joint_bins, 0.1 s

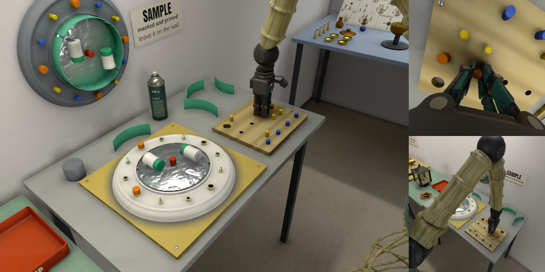R joints 145 29 -32 121 -9 -16 -9, 476 -589 21, -1 1 -100, 43 90 0, 18. Torso joints 630. Base. Camera 577 494 691, 9 -80 -59, -100 -9 -3

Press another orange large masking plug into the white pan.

128 128 128 128 128 128 128 1 128 128 128 128
